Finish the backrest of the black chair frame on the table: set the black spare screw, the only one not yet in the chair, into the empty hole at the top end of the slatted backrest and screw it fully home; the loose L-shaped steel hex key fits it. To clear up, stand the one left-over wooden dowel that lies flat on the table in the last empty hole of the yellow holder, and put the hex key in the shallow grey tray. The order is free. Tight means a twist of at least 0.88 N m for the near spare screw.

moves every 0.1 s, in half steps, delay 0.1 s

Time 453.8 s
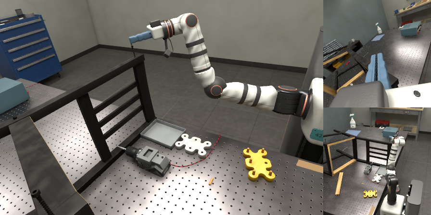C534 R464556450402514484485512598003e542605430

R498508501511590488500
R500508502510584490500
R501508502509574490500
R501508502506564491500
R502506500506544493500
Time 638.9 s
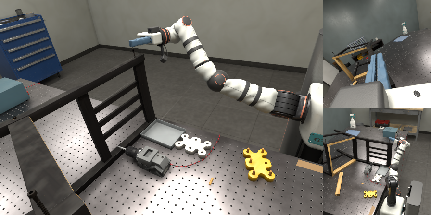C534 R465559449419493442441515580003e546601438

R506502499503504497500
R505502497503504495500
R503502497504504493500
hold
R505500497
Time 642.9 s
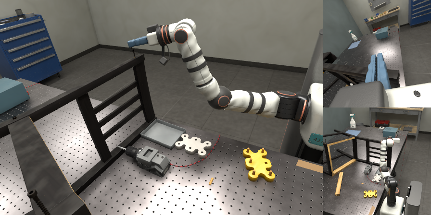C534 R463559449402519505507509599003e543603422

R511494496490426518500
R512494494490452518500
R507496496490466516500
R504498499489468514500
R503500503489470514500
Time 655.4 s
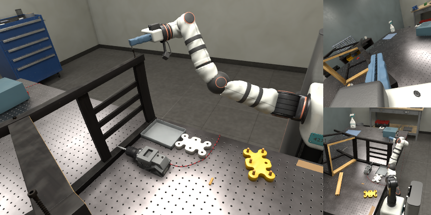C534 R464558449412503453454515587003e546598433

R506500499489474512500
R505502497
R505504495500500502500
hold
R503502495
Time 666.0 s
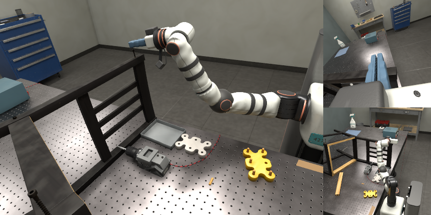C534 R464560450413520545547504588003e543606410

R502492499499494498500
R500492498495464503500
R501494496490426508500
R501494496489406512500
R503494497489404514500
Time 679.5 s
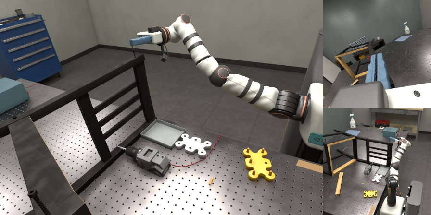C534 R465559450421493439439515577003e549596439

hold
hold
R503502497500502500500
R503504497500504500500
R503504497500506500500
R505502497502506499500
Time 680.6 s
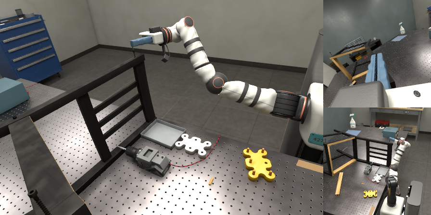C534 R466560450417496444444515582003e546602437

R503500497
hold
hold
R500504498503500495500
R499504496507502489500
R499506496507504487500
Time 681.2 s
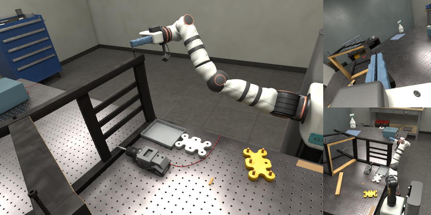C534 R465560450417501445446515583003e548596436

R499506496507508487500
R499506498509516488500
R499506498509528488500
R498506500509544490500
R500506500508556492500
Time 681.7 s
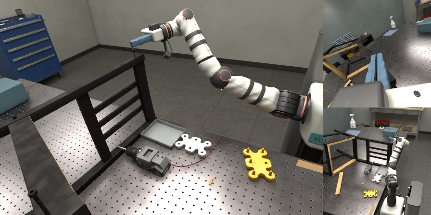C534 R465560450411512457458514590003e547595431

R500506500508564492500
R498506501508572492500
R498508501509582490500
R499508504509586488500
R499508504509580488500
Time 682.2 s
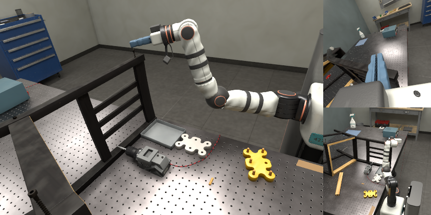C534 R465560450403519517519508598003e542608418

R501508502509568490500
R501508502506556491500
R501508502504550493500
R502506500503532497500
hold
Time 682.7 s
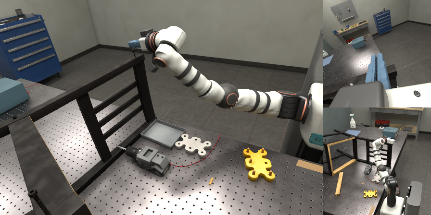C534 R465560450431520570571499570003e546598408

R502506500496490499500
R502506500494472501500
R502506499496466501500
R502506499496468501500
R502504499498474501500
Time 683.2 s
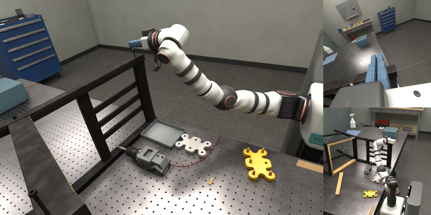C534 R465560450420521556558502582003e544604409

R502504499498478500500
R502504499498488500500
hold
hold
R502496499499498498500
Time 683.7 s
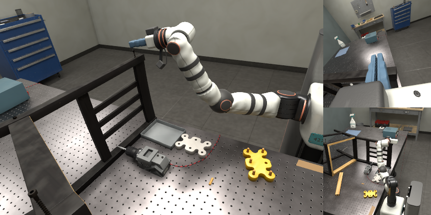C534 R465560450413520545546504588003e543606410

R502490499499490498500
R500492498493456503500
R501494496490420510500
R503494497489406514500
R507494497489406514500
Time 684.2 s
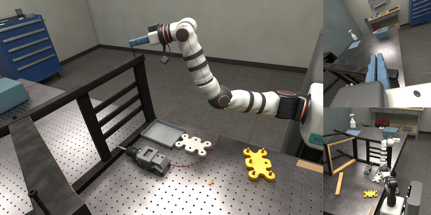C534 R464559450402519505507510599003e543604422

R509494498490426516500
R509494498490450518500
R505498497490464516500
R504500499489468514500
R506500501489468514500
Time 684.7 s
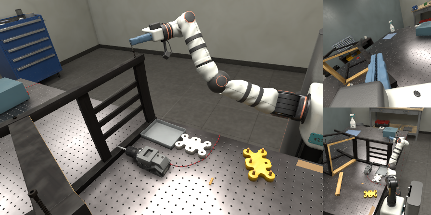C534 R465558450413502451451515586003e547596435

R506500501491472514500
R505502497494488507500
R505504495500502502500
hold
hold
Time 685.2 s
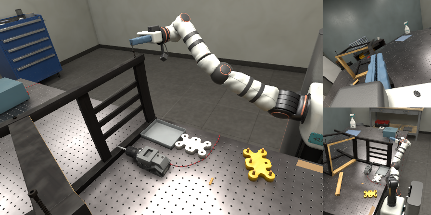C534 R465559450421493439439515578003e549596439

hold
hold
R503504497500502500500
R503506497500504500500
R505504497500506498500
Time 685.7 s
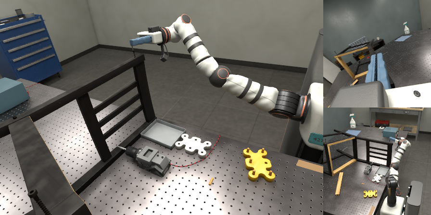C534 R466559450420493440440515578003e547599438

hold
R506504499502504499500
R506504499503504497500
R503504497503504495500
R503500497504504493500
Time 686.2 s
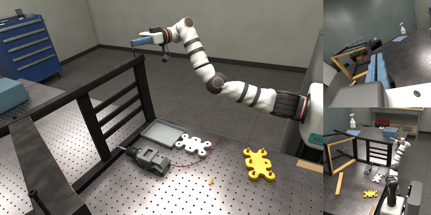C534 R466560450418495444444515581003e545603438

hold
R505500497502500499500
hold
hold
R502504499503502495500
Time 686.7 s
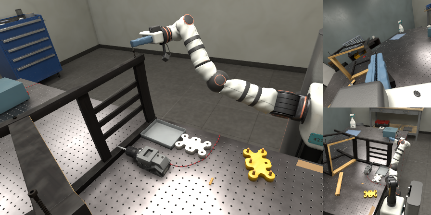C534 R466560450417499445445515582003e546600437

R501504496506502491500
R501506496507504489500
R501506496507506487500
R499506498509516488500
R499506498509528488500
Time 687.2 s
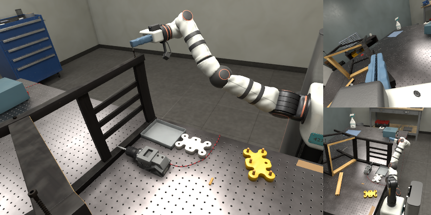C534 R465560450414508449450515585003e548594433

R498506500507544489500
R500506500508556492500
R500506500510562492500
R498506500509572490500
R498508501509582488500
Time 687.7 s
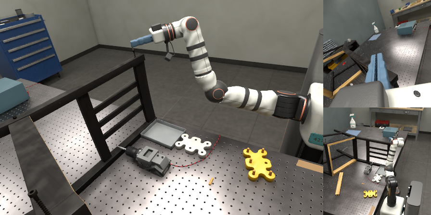C534 R465560450402516488489511599003e542607426

R499508504509586488500
R499508504509582490500
R501508502509568490500
R501508502506556491500
R501508502504550493500
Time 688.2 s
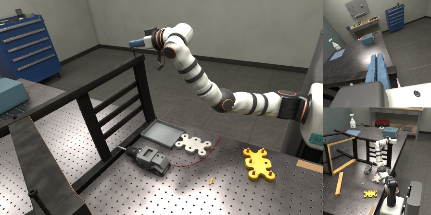C534 R465560450423520560561501579003e545601408

R502506500501532494500
hold
R502506500496488499500
R502506500496472501500
R502506499496466501500
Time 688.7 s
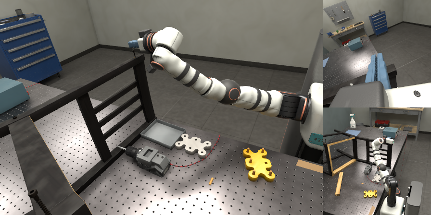C534 R465560450431521570571499570003e547597408

R502506499496468501500
R502504499498474501500
R502504499498480500500
R502504499498488500500
hold
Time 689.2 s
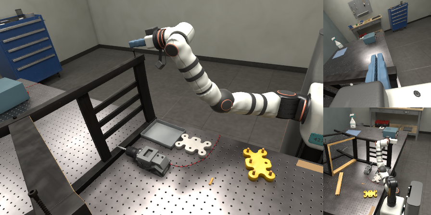C534 R465560450414520547548503588003e543605410

hold
R502496499499498498500
R502490499499488498500
R500490498493456503500
R500494498490422508500
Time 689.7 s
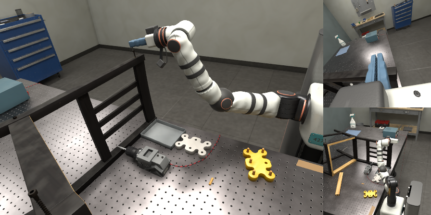C534 R464559450410522537539505592003e543604413

R503496497489406514500
R506494499488406516500
R511494498490426516500
R511496496490450518500
R505498497490464516500
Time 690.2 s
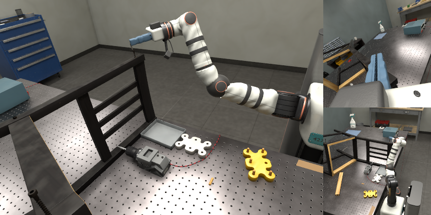C534 R465558450406511467468514594003e545600429

R502500500489468514500
R503500503489468514500
R506502501491474512500
R507504497494488507500
R505506495500500502500
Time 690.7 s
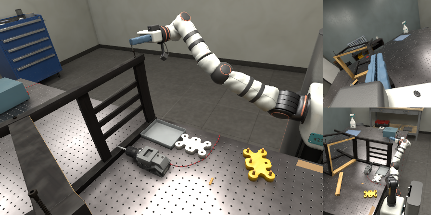C534 R466558451422493438438516577003e550593440

hold
hold
hold
hold
R503502497500504500500
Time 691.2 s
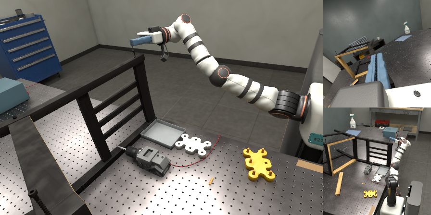C534 R466559450421493439438515577003e549596439

R503504495500506500500
R503504497500504500500
R505502497500504498500
R504502499503504497500
R505502497505504497500
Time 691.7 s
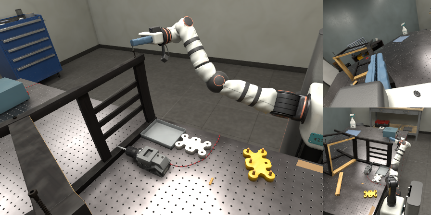C534 R466559450418494443443515580003e546602438

R503504497503504495500
R503502497503504495500
R503500497503502497500
hold
hold
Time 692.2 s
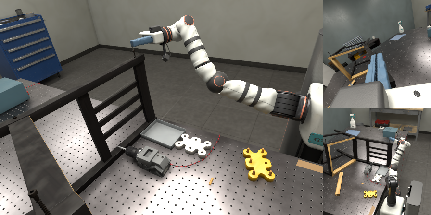C534 R466560450417498445445515582003e546600437

R501504496503500495500
R501506496507502489500
R501504496509504488500
R501506496509506488500
R500506498507516489500
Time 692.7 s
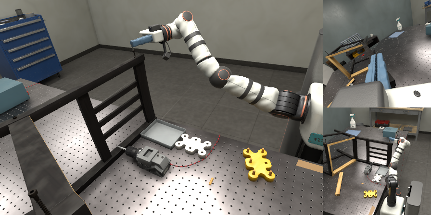C534 R465560450416505446447515584003e548594435

R499506498507530487500
R498506500509544488500
R500506498508554492500
R500506498508562494500
R498506500509572490500
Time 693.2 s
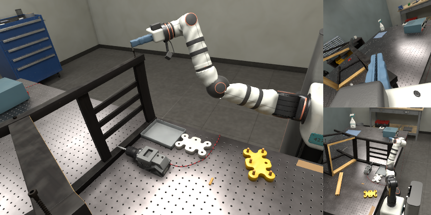C534 R465560450404514476478513597003e543604428

R498508501509582488500
R500508502511586488500
R500508502509582488500
R500508502507568489500
R501508502506556491500
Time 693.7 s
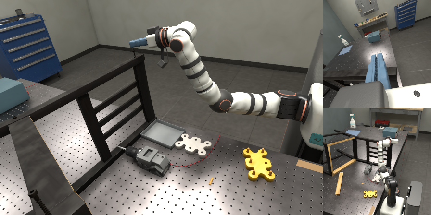C534 R465560450414520546548504588003e543606410

R501508502504550493500
R502506500503532495500
hold
R502506500496490499500
R502506500494472501500
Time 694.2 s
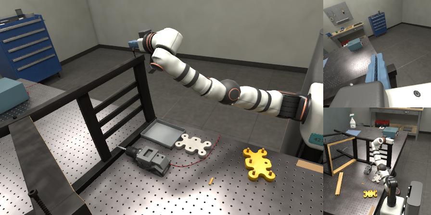C534 R465560450433520571573499569003e547598408

R502506499496466501500
R502506499496468501500
R502504499496474501500
R502504499498478500500
R502504499500488500500
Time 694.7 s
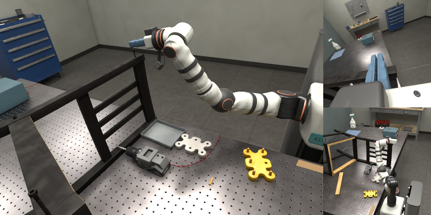C534 R465560450415521548550504587003e543605410

hold
R502504499499500498500
hold
hold
R502496499499498498500
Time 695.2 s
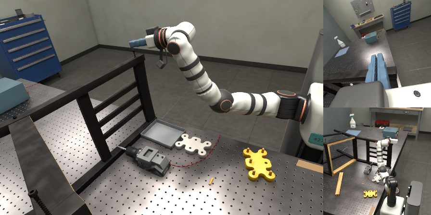C534 R465560450413520545546504588003e543606410

R502490499499490498500
R500490498493456503500
R500494498490420510500
R504496499489406514500
R506494499490406516500
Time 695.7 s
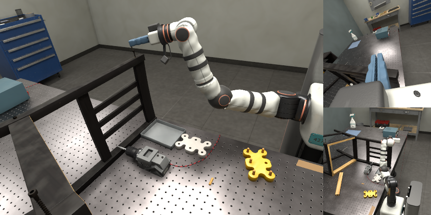C534 R464559450403520514516509598003e543604417

R509494498490426516500
R511496498488450518500
R507498496488464516500
R502500499491468514500
R503500503489468514500
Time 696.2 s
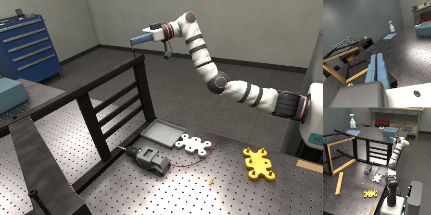C534 R465558450412504453454515588003e546599433

R506500501491472514500
R506504499494488507500
R505506495500502500500
hold
hold
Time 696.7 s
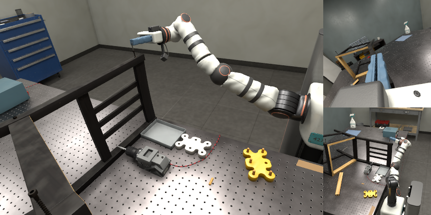C534 R466559450421493439439516577003e549595439

hold
hold
R502502499500502500500
R502502499500504500500
R504502499502506500500
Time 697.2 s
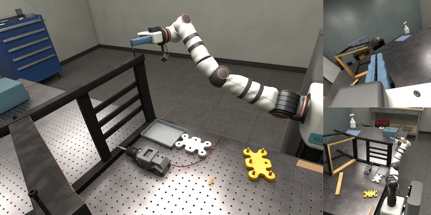C534 R466559450421493439439516578003e548597439

R505502497502506500500
R505502497502504499500
R505502497503504497500
R503504497503504495500
R501504496504502493500
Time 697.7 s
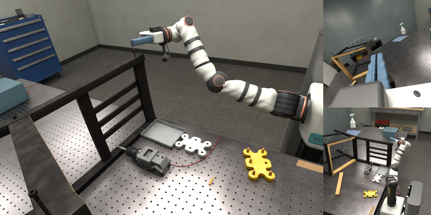C534 R466559451418495444443515581003e546602438

R501504496503502495500
R503504497
hold
hold
R503498497500498500500
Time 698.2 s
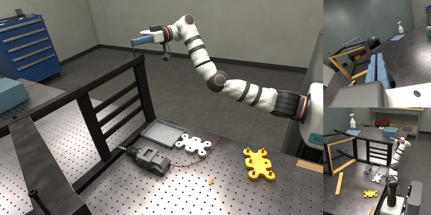C534 R466559450416497445445515582003e546600437

R500494498497494503500
R500494498492486508500
R500496500489482512500
R500502500
R505504497500502502500
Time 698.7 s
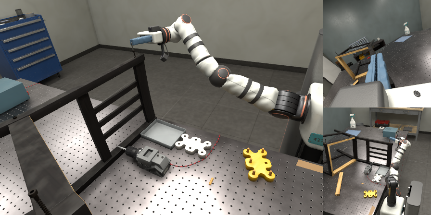C534 R466558451423489437436516575003e549595440

R506502493
hold
hold
hold
R502504499500502500500
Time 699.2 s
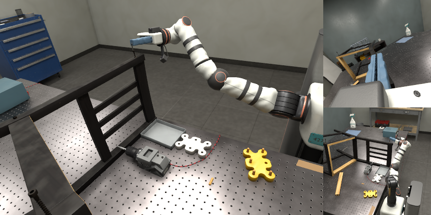C534 R466559450422489438437515576003e547599439

R503504497500504500500
R505502497502504500500
R507502497502504499500
R507502497503506497500
R505502497503504497500
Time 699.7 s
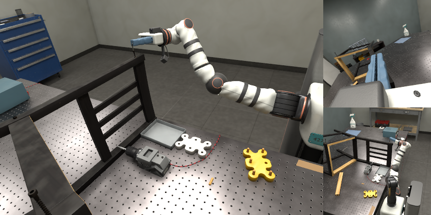C534 R466559451420490441440515579003e545605440

R503502497503504495500
R503502497506504493500
hold
hold
hold
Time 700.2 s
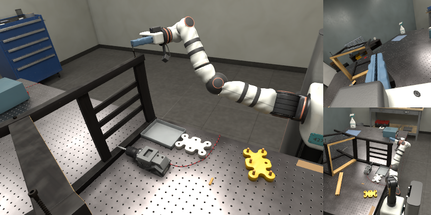C534 R466560450417495444444515581003e545603438

R500502498504500493500
R499504496509502486500
R499504494512504484500
R499506496509506486500
R499506498509516488500
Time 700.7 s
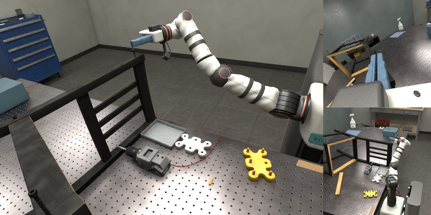C534 R466560450417504445446515583003e549593436

R499506498509530490500
R499506498509542490500
R499506498506552491500
R500506500508558494500
R498506500510570490500
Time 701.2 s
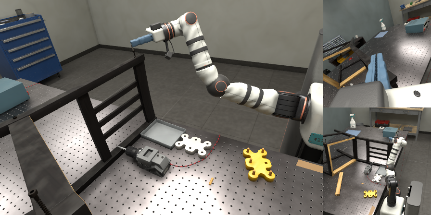C534 R465560450405514474475513596003e544603428

R498506501509582488500
R500508502509586490500
R500508502509584490500
R500508502509570490500
R500508502507556489500
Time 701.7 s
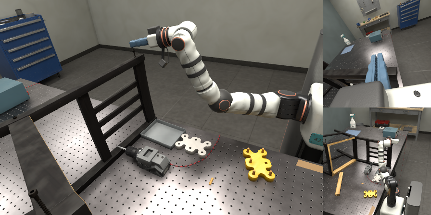C534 R465560450412520544545505589003e543606411

R501508502504552491500
R502506500503538495500
hold
R502506500497494497500
R502506500496476501500
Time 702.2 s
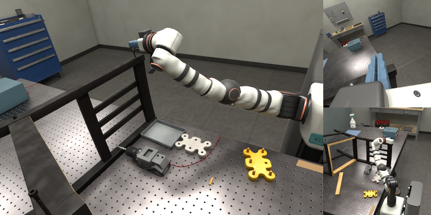C534 R465560450433521572573499568003e547597408

R502506499495468503500
R502504499496468501500
R502504499496472499500
R502504499496476501500
R502504499498484501500
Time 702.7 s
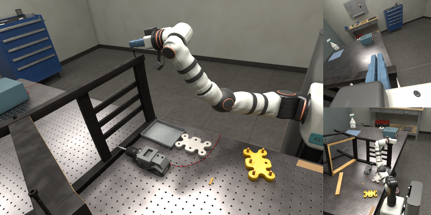C534 R465560450415521549550503586003e543605410

hold
hold
hold
hold
R502502499499500498519
hold
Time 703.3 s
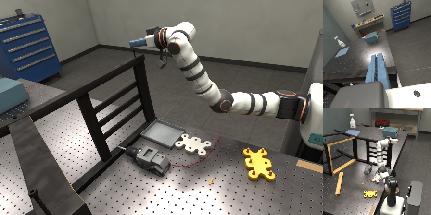C534 R465560450413520545546504589003e543606410

R502502499500500498500
hold
hold
hold
R502498499
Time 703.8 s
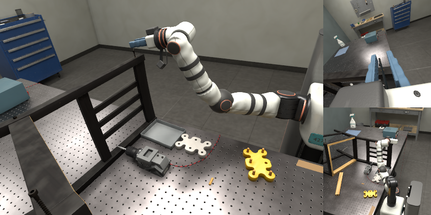C534 R465560450413521545546504589025e543606410

R501498496
R499500496
R501500496
hold
hold
hold
